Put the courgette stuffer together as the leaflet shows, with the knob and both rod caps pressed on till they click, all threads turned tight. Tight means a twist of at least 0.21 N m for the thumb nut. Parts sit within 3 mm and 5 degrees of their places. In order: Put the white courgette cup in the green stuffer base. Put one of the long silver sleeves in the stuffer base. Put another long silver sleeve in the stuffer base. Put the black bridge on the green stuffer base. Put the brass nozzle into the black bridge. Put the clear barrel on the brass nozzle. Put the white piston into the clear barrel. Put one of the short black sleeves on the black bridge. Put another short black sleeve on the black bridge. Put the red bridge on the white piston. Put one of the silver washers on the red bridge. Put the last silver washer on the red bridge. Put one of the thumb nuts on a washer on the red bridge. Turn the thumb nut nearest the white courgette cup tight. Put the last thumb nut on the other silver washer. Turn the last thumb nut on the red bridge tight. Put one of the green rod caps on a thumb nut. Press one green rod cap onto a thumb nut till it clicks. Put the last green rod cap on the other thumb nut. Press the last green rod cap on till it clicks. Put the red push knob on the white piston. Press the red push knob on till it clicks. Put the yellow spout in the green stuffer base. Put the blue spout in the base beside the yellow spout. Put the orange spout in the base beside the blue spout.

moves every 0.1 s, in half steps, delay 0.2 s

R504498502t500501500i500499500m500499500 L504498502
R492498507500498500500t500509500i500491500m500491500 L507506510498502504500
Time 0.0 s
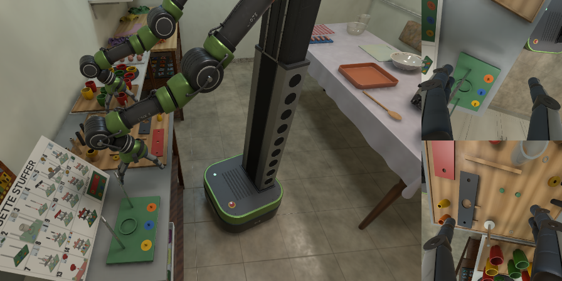C545 R387667479500600500408500460126t500425646i512574647m488574647e446581504 L431667377500600500592500540126t500575645i512426647m488426647e490581403

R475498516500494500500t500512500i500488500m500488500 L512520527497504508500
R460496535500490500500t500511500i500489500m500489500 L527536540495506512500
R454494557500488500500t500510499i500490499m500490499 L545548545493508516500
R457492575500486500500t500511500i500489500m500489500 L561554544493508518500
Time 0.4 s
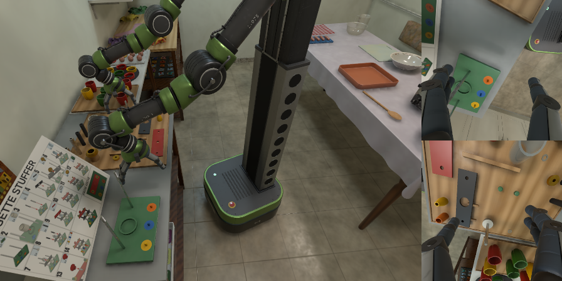C545 R384668480500600500409500458112t500435646i512564647m488564647e443579504 L432669379498600499592503539126t500575645i512426647m488426647e492584405

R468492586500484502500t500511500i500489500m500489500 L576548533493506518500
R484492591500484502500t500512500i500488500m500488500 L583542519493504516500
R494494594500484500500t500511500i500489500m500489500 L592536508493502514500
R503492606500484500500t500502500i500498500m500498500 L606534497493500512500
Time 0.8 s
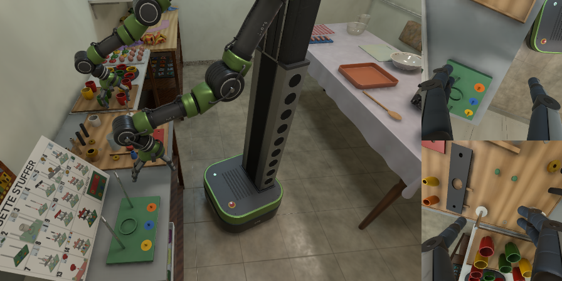C545 R377667491500600500413500451086t500447646i512551647m488551647e434569506 L441678386488599495593513535126t500575645i512426647m488426647e507596412

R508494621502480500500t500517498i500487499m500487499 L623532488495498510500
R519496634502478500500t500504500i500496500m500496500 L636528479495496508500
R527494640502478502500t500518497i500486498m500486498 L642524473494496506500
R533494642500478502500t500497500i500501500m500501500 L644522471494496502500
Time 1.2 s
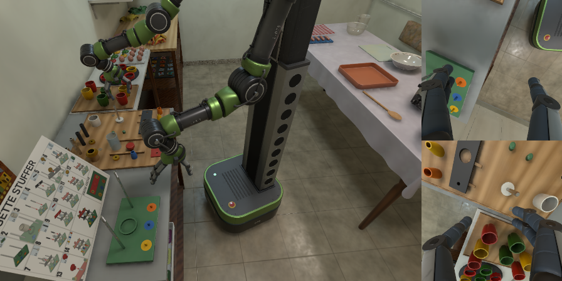C545 R377667509500600500418500443063t500460645i512540647m488540647e441580515 L458684385482598492592520534126t500575645i512426647m488426647e526604418

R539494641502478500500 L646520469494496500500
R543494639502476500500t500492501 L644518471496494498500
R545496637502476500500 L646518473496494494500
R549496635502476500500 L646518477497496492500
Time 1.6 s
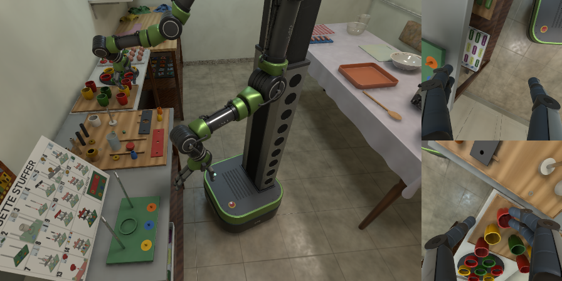C545 R381666532500600499426499433059t500461645i512538646m488538646e452591526 L482687380480597489591522536126t500575645i512426647m488426647e544608425

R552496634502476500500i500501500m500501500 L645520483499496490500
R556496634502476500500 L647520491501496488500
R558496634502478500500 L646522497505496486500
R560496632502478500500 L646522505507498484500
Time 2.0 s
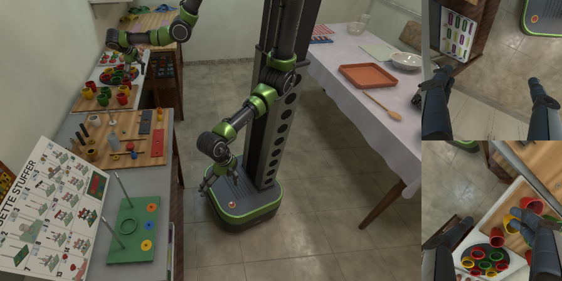C545 R389665554500600499436499423063t500459645i512539646m488539646e462597533 L505690376484598488591519538126t500575645i512426647m488426647e555608434

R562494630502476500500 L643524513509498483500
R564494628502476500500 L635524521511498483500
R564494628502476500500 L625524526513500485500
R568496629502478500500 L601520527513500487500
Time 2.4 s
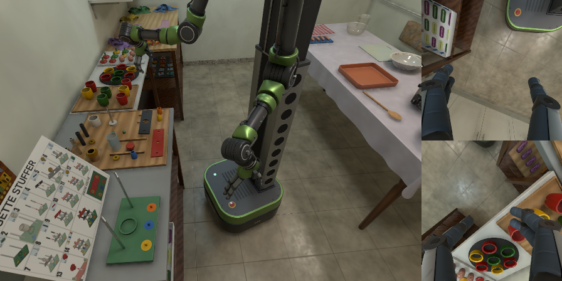C545 R398665576500600499447499416063t500459645i512540646m488540646e471601539 L529694377492599492591510540126t500575645i512426647m488426647e559607443

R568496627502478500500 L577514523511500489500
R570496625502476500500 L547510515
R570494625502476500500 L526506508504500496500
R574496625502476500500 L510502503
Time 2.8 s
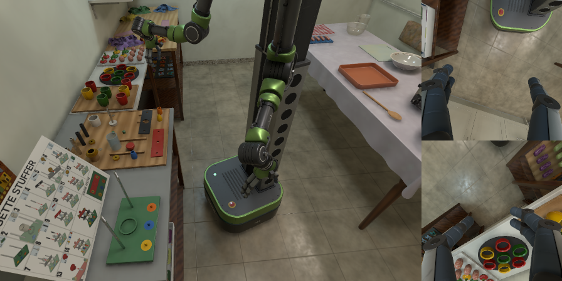C545 R409664597500600499458499409063t500459645i512540646m488540646e479603543 L545697381499600499592502540126t500575645i512426647m488426647e558606448

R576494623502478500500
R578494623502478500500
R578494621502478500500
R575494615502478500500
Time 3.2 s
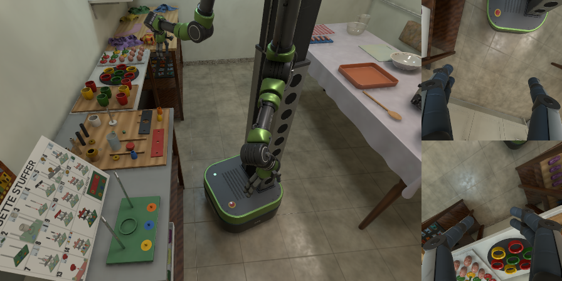C545 R420664617500600499470499404063t500459645i512540646m488540646e483604547 L546697382500600500592500540126t500575645i512426647m488426647e557606448

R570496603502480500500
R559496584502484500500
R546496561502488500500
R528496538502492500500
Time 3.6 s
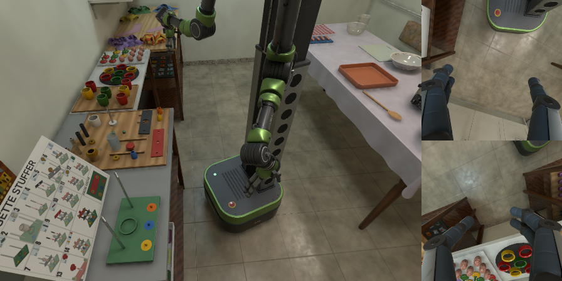C545 R432663635500600500482500402063t500459645i512540646m488540646e486603553 L546697382500600500592500540126t500575645i512426647m488426647e557606448

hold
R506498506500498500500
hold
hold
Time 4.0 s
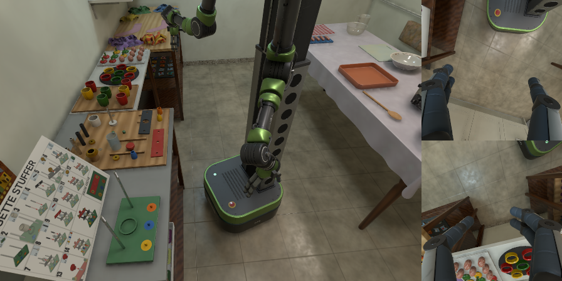C545 R436663642500600500487500401063t500459645i512540646m488540646e487603556 L546697382500600500592500540126t500575645i512426647m488426647e557606448

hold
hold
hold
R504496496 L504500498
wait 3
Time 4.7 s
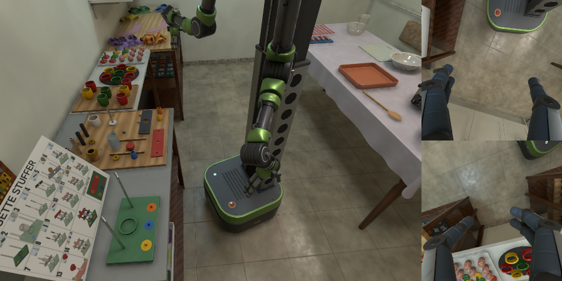C545 R436663642500600500487500401063t500459645i512540646m488540646e487602556 L546697382500600500592500540126t500575645i512426647m488426647e557606448

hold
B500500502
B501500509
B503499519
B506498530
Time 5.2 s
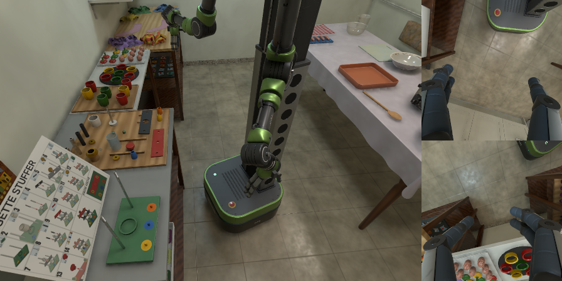C545 R436663641500600500487500401063t500459645i512540646m488540646e487603556 L547697382500600500592500540126t500575645i512426647m488426647e557606448

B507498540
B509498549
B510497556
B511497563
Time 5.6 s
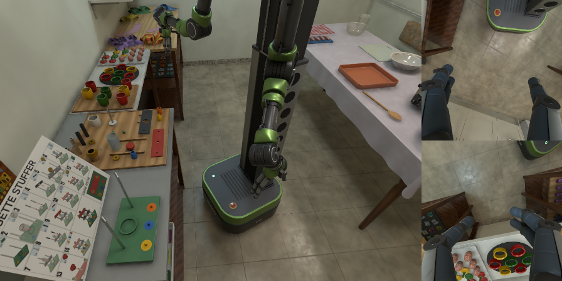C545 R422663631500600500495500400063t500459645i512540646m488540646e479603550 L554697382500600500588500548126t500575645i512426647m488426647e559606449

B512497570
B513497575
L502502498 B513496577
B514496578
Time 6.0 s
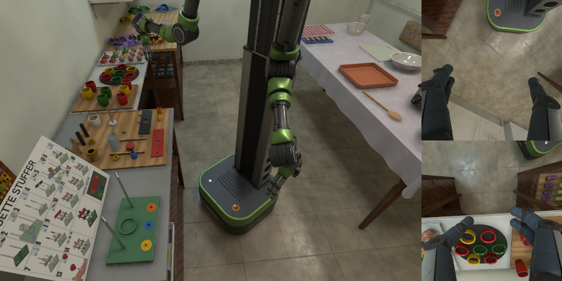C545 R392663604500600500514500401063t500459645i512540646m488540646e464603535 L569697384500600500577500564126t500575645i512426647m488426647e561606451

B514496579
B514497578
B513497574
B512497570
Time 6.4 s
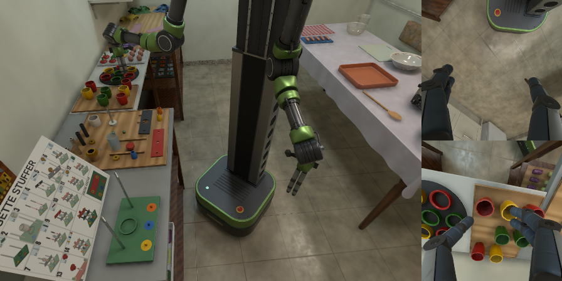C545 R362663563500600500538500407063t500459645i512540646m488540646e448603513 L587697391500600500560500580126t500575645i512426647m488426647e563606454

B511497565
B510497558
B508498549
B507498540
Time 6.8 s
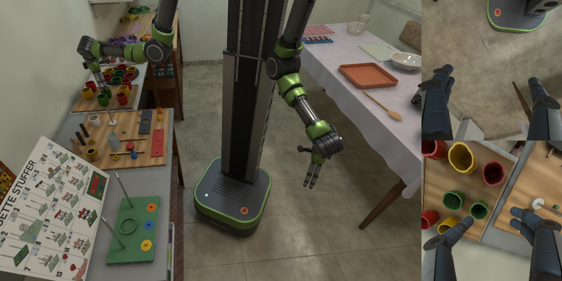C545 R345663520500600500557500418063t500459645i512540646m488540646e440603490 L601697401500600500541500591126t500575645i512426647m488426647e564606457

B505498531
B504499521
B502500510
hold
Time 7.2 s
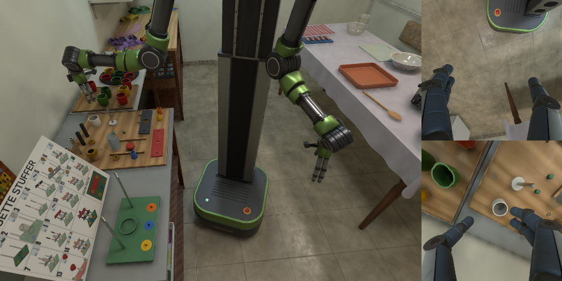C545 R340663493500600500567500426063t500459645i512540646m488540646e437603476 L608697408500600500529500596126t500575645i512426647m488426647e565606459

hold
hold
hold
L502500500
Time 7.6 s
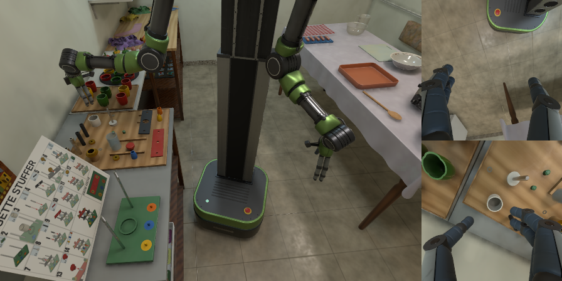C545 R339663489500600500568500427063t500459645i512540646m488540646e437603474 L610697409500600500527500596126t500575645i512426647m488426647e565606460

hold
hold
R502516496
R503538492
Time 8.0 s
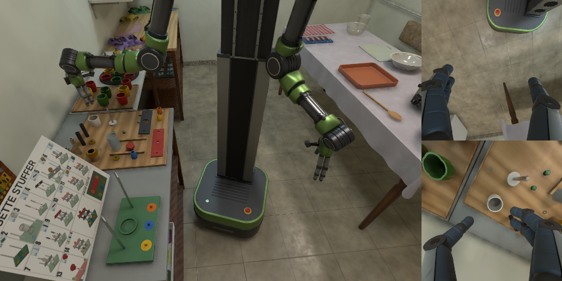C545 R339663490500600500568500427063t500459645i512540646m488540646e437603474 L610697409500600500527500596126t500575645i512426647m488426647e565606460

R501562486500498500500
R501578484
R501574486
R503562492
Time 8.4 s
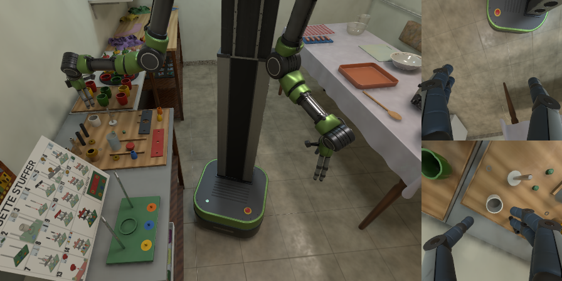C545 R339668489500600500568500427063t500459645i512540646m488540646e437602474 L610697409500600500527500596126t500575645i512426647m488426647e565606460

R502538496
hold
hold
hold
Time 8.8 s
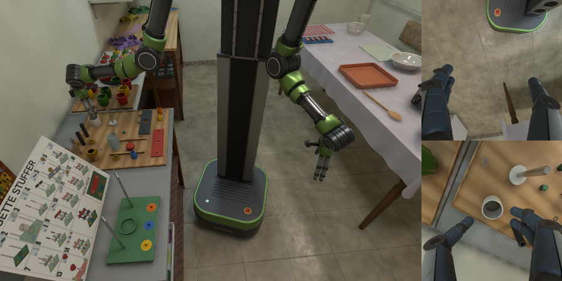C545 R339679487501600500569500427063t500459645i512540646m488540646e435602473 L610697409500600500527500596126t500575645i512426647m488426647e565606460

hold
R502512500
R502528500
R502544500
